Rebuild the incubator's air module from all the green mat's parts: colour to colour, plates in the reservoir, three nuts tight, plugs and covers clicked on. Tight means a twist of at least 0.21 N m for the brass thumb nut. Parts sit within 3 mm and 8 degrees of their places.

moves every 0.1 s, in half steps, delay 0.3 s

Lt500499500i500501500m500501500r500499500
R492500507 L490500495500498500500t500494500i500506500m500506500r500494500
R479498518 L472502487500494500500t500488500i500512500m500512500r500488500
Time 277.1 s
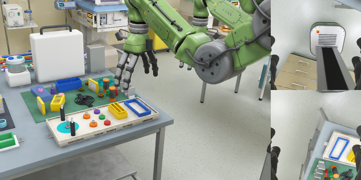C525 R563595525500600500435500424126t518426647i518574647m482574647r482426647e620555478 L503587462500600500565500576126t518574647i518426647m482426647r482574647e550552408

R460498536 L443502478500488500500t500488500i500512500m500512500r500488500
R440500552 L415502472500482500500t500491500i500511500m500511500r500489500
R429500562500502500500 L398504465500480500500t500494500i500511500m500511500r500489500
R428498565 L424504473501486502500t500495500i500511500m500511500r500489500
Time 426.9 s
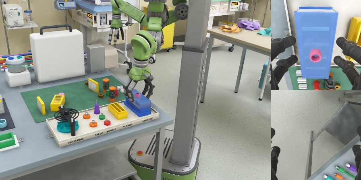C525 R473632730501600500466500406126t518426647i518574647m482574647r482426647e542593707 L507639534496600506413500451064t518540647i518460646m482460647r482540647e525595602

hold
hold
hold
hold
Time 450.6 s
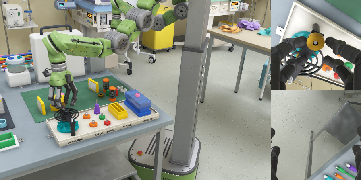C525 R473632730501600500466500406126t518426647i518574647m482574647r482426647e542594707 L432637505507600495553500585028t518522647i518478647m482478646r482521646e481587562

L501498497500530500500t500501500m500505500r500496500
L499498496500554500500t500484493i500525489m500522490r500478490
L493498494500580500500t500469483i500545473m500540475r500460475
L489496493500600500500t500462476i500553460m500545464r500455464
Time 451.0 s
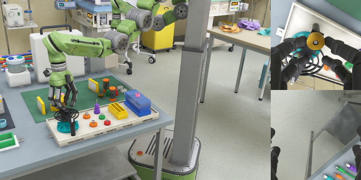C525 R473632730501600500466500406126t518426647i518574647m482574647r482426647e542594707 L432637505507600495559500581025t518519647i518478647m482482646r482518646e481587562

L488496496500610500500t500465479i500549465m500533475r500467475
L487496500501612502500i500548467m500532477r500468477
L487494505501612502500t500467481i500547469m500530479r500470479
L488494507498612501500t500468482i500546470m500529480r500471480
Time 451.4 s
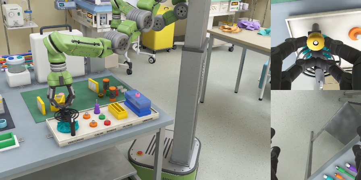C525 R473632730501600500466500406126t518426647i518574647m482574647r482426647e542594707 L430637503503600492596499529019t519517645i518482646m482496641r482505640e482587562

L489494510498612501500t500469483i500545472r500471481
L492494514500612500500i500544472m500528481r500472481
L495496515500610500500t499469484i500543473m500527482r500473482
L495496517500610500500t499470484i500543474
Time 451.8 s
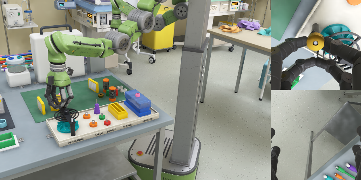C525 R473632730501600500466500406126t518426647i518574647m482574647r482426647e542594707 L426637503495600492585500447019t519517645i518482646m482495641r482505641e482587563

L501494519500612500500i500542474m500527483r500473483
L503496518500612500500
L506496517500612500500t500471485i500541476m500526484r500474484
L511494517499612498500i500540476m500525484r500475484
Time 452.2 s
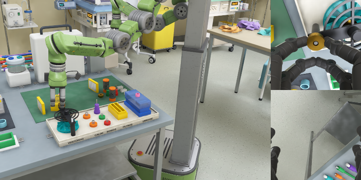C525 R473632730501600500466500406126t518426647i518574647m482574647r482426647e542594707 L424637506491600498516500401019t518517646i518482646m482495641r482505641e483586563

L513496517499612498500t500472486i500539478r500476485
L516496513500612500500t500472486i500538478m500523485r500477485
L517494511500612500500t500473487i500537480m500523486r500478486
L518496508500612500500i500536480m500522487r500478487
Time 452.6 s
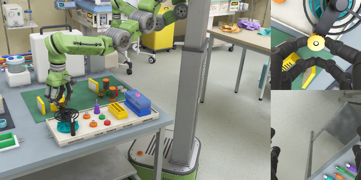C525 R473632730501600500466500406126t518426647i518574647m482574647r482426647e542594707 L425637510493600505437500423019t518518646i518482646m482495642r482505641e483583562

L518496504500612500500t500474487i500536481r500479487
L520496501500610500500t500474488i500535482m500521488r500479488
L518496497497610499500t500475488r500480488
L517496494497612499500
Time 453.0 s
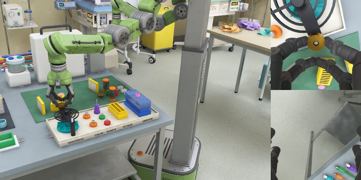C525 R473632730501600500466500406126t518426647i518574647m482574647r482426647e542594707 L428637511499600509400500497019t518518646i518482646m482495642r482505641e482580562

L516496492500612500500i500534482m500520488
L514496491500604500500t500476489m500519489r500481489
L509496495500564500500i500533483
L506496498500522500500t499476489
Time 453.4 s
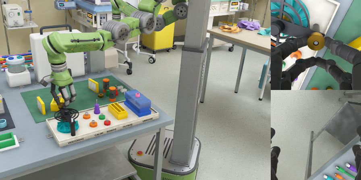C525 R473632730501600500466500406126t518426647i518574647m482574647r482426647e542594707 L432637510506600506431500573019t519518646i518482646m482495642r482505642e482575562

Lm500518489r500482490
L504496500498500501500t499477490m500518490
hold
Li501532484r500483490
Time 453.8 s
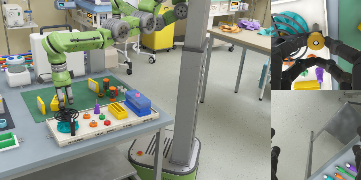C525 R473632730501600500466500406126t518426647i518574647m482574647r482426647e542594707 L433637509508600504465500594019t519518646i518482646m482495642r482505642e482573562

Lt500483493i501525489m500513493r500487493
L505496502500494500500t500494498i500509497m500505498r500495498
L503494503500488500500t500501500i500499500m500499500r500501500
L502492506500468500500t500501500i500499500m500499500r500501500
L501488508500446500500t500501500i500499500m500499500r500501500
